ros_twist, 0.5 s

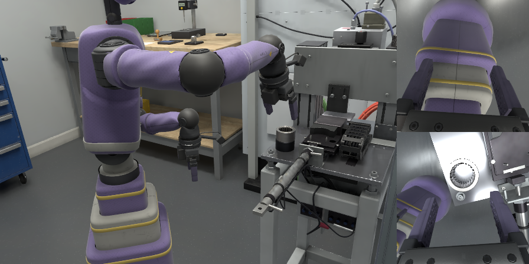R 445 -173 912, 28 20 -94, 59 -81 0, 62. L 226 -2 682, 0 0 -100, 0 -100 0, 68. Camera 113 -941 1210, 14 91 -38, 98 -18 -6

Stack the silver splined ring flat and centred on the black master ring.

right_twist: {linear: {x: -0.019, y: -0.013, z: 0.063}, angular: {x: 0.00, y: 0.00, z: 0.00}}
right_gripper: {position: 0.062}
left_twist: {linear: {x: 0.000, y: 0.000, z: 0.000}, angular: {x: 0.00, y: 0.00, z: 0.00}}
left_gripper: {position: 0.068}
